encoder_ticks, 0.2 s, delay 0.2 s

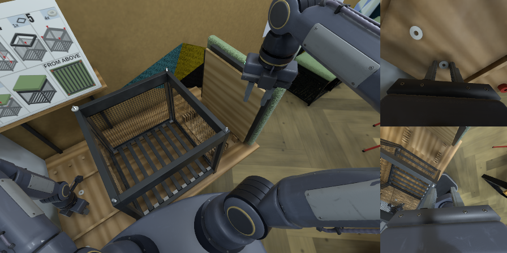R joints -17 -16 -14 102 -24 93 42, 289 -328 526, 3 0 -100, -64 -77 -2, 36. L joints 19 60 -18 106 -41 12 -23, 355 365 21, -8 6 -99, -60 -80 0, 32. Torso joints 577. Base. Camera 39 -28 881, 53 -22 -82, -38 -92 0
1854,1864,1892,3208,1773,3106,2526,36,2263,2733,1845,3250,1581,2181,1781,32,577,0,0,2048

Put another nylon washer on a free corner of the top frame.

1854,1865,1892,3208,1773,3106,2526,36,2262,2734,1845,3249,1581,2181,1782,17,577,0,0,2048
